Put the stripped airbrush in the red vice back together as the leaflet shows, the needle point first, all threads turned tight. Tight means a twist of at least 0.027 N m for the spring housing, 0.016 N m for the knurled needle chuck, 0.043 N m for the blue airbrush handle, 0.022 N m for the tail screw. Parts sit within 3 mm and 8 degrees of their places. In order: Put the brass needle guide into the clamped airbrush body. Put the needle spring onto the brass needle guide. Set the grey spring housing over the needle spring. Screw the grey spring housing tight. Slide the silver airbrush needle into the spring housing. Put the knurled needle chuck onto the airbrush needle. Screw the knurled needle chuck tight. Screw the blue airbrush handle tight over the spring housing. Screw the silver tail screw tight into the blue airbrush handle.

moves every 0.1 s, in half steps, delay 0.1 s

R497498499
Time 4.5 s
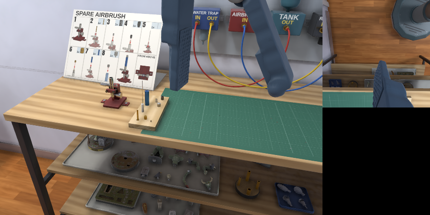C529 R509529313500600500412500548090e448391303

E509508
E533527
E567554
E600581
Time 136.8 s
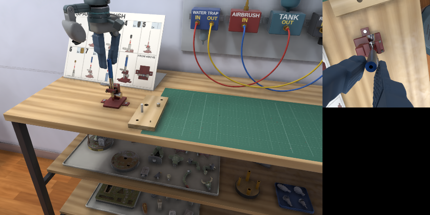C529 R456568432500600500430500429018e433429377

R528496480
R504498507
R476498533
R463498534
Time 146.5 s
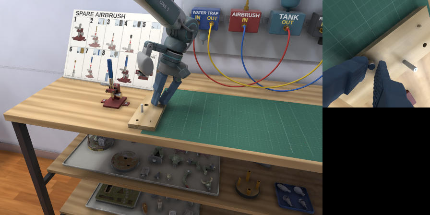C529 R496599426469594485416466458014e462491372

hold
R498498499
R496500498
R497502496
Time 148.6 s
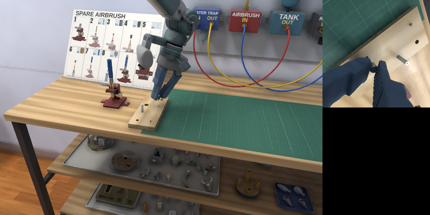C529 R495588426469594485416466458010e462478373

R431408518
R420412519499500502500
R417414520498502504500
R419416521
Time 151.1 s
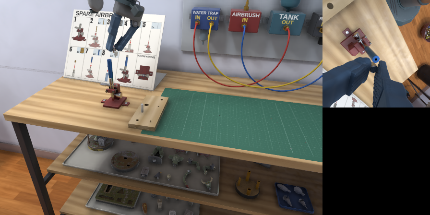C529 R460555436466593484416463461010e443440378

R478514485505500498500
R477516487505500498500
R486514491
R494508495
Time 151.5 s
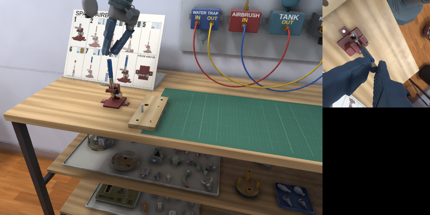C529 R457559434467594487416465460010e442438377

hold
R498498499
hold
hold
R499502497
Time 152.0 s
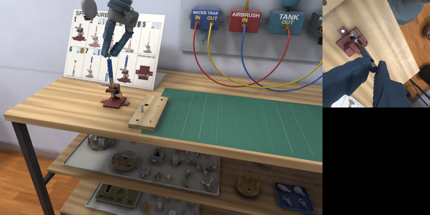C529 R456559434467594487416465460010e442438377

R499506497
R499508497
R498506499
R498504499
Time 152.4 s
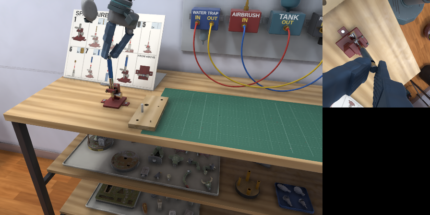C529 R456561434467593487416465460010e442439378

R499498497
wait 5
R499498497500500500505
hold
hold
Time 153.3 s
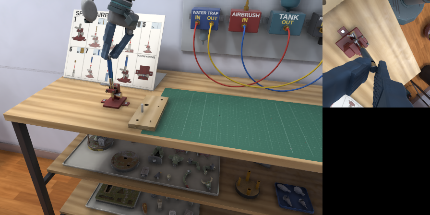C529 R456561434467593487416465460012e442439378

hold
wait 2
R498496499501500498500
R499498497503500493500
R500498496505500485500
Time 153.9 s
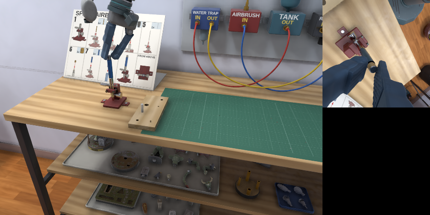C529 R456561434468594487415465460015e442438378

R502498492507500479500
R501498494508500477500
R497500492505500485500
R493504492
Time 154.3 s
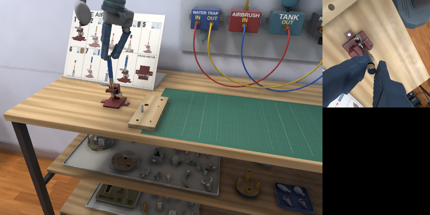C529 R456561433481598492411480458015e437431376

R500504487
R505502474
R511498476
R512498492
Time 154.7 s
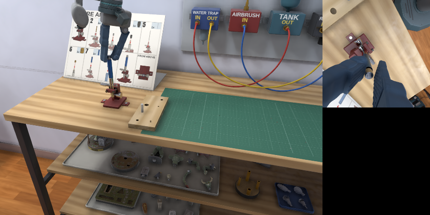C529 R457562430483598492411481458016e438430375

R499498522
R483498545
R477498540
R483498514
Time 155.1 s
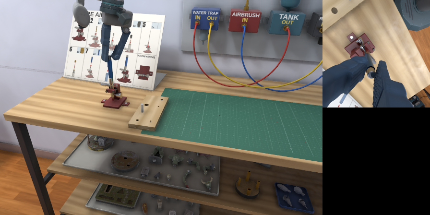C529 R456562435482598492411480458015e437434378

R498498475
R515496449
R520496456
R516496483
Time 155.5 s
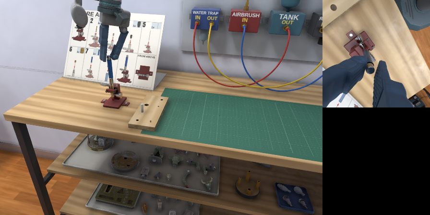C529 R457562430483598492411481458017e438430375

R500498520
R483500545
R477500540
R483498514
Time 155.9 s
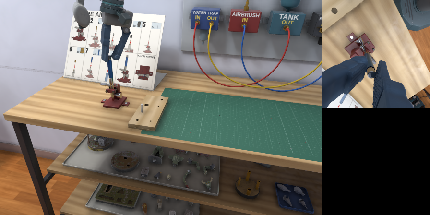C529 R456562435482598492411480458015e437434378

R498496475
R514496451
R520498456
R516498483
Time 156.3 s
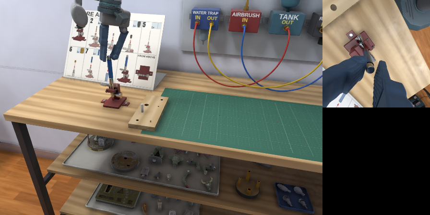C529 R457562430483598492411481458017e438430375

R501498518
R484498545
R477498540
R483498514
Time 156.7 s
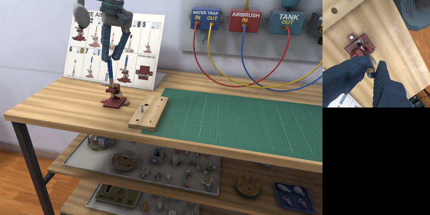C529 R456562435482598492411480458015e437434378

R498498475
R514496451
R520498456
R517498482
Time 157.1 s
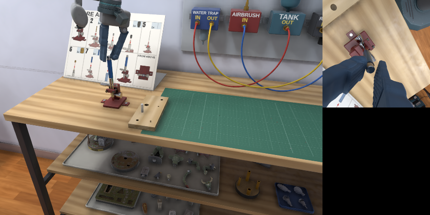C529 R457562431483598492411481458016e438431375

R501498518
R483498545
R477498540
R482498516
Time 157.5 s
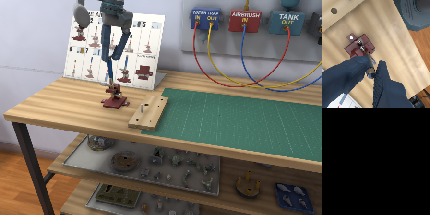C529 R456562435482598492411480458015e437434378

R497498479
R514496451
R521498455
R517498482
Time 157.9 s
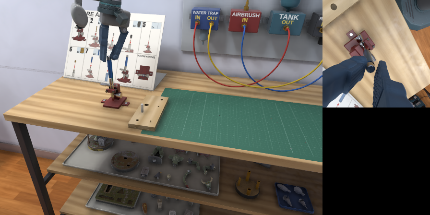C529 R457563430483598492411481458016e438431375

R501498518
R483498545
R477498540
R482498516
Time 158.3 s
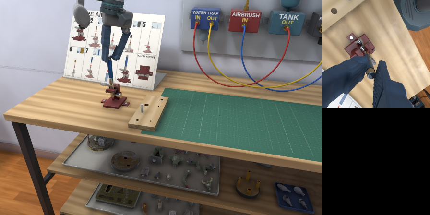C529 R456563435482598492411480458015e437434378

R497498479
R514496451
R521498455
R518498480
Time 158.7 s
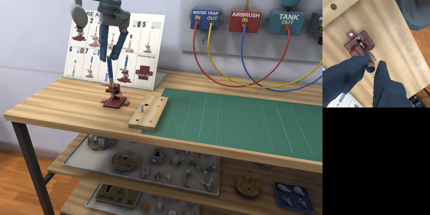C529 R457563431483598492411481458016e438431375

R504498506
R492498523
R488498521
hold
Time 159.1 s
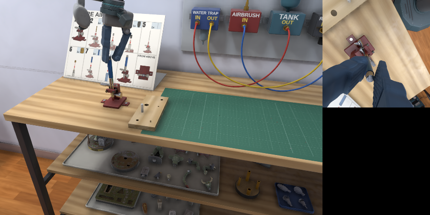C529 R457563432482598492411480458015e438433377

hold
R501496498500500500485
hold
hold
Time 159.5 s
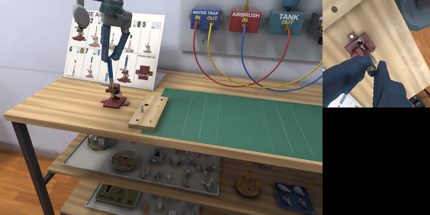C529 R457563433482598492411480458012e438433377

hold
hold
hold
R498496499501516498500
R497496501501530498500
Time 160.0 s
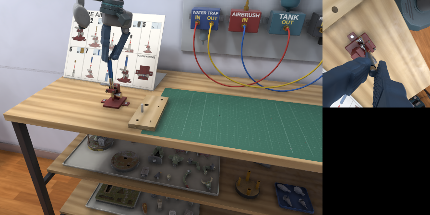C529 R457563433483598493410481462011e438432377

R498496499500524500500
hold
hold
R499498498500500500510
R499498498500500500507
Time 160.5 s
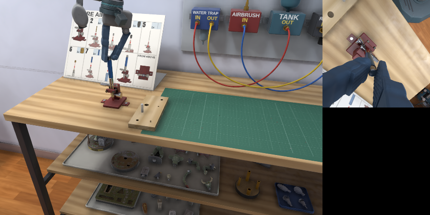C529 R457563433482598494406481471011e438432376

hold
hold
hold
R499496498
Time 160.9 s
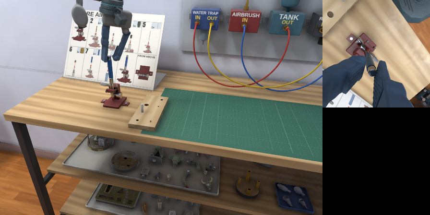C529 R457563433482598494406481471018e438432376

R497492497
R496482499
R496468499500500500522
R497452497
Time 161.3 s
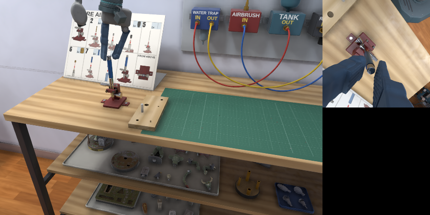C529 R456560433482598494406481471018e437430375

R495440496
R495440496
R495450496
R497464497
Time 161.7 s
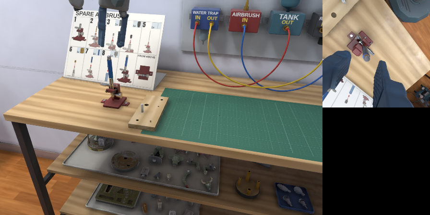C529 R456548433482598494406481471040e435422372

R499476498
R499488498
R499494498
hold
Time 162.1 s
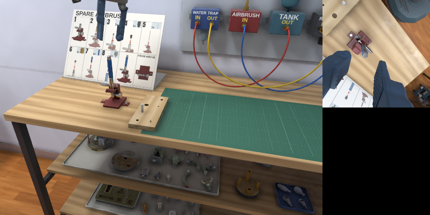C529 R455546433482598494406481471040e434421371

hold
hold
hold
hold
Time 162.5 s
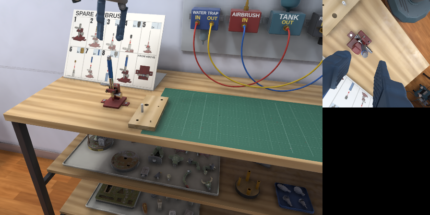C529 R455545433482598494406481471040e434421371

hold
hold
hold
hold
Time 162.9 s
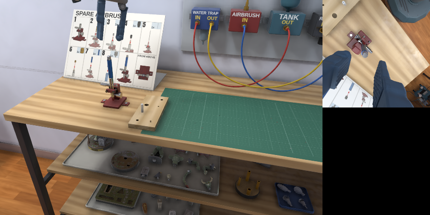C529 R455545433482598494406481471040e434421371

done
